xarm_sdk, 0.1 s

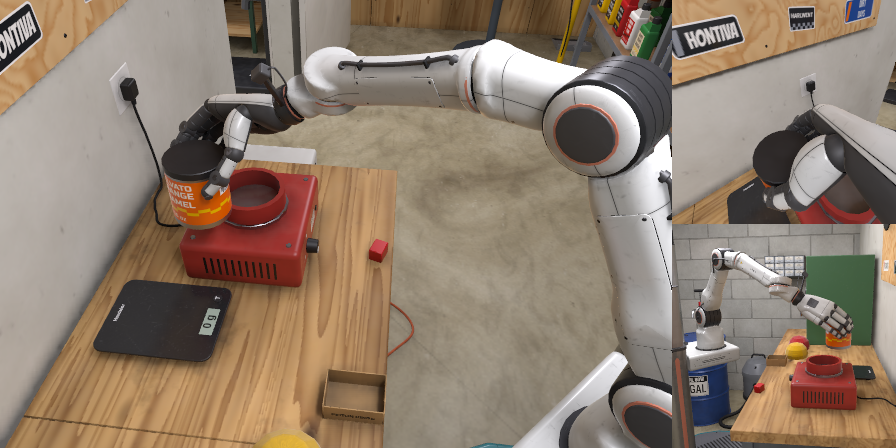R 319 -726 1149, 72 -2 -70, -2 -100 0, 94, tips 21 10 177, 29 123 178, 5 127 178, -18 122 173, -39 122 155. Camera 588 4 1705, -46 -58 -68, -78 62 1
arm.set_servo_cartesian([318.8, -726.3, 1149.2, 179.7, -45.8, -0.8])
arm.set_gripper_position(585)
arm.move_thumb(20.6, 10.2, 176.5)
arm.move_index(29.3, 123.3, 177.9)
arm.move_middle(4.9, 127.3, 177.9)
arm.move_ring(-18.1, 122.0, 172.8)
arm.move_little(-39.0, 121.6, 155.0)

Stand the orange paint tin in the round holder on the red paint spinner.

arm.set_servo_cartesian([269.2, -739.1, 1151.1, 179.6, -45.1, -3.8])
arm.set_gripper_position(495)
arm.move_thumb(23.7, 44.5, 172.8)
arm.move_index(29.0, 102.8, 176.9)
arm.move_middle(5.5, 115.8, 177.0)
arm.move_ring(-17.5, 117.7, 172.6)
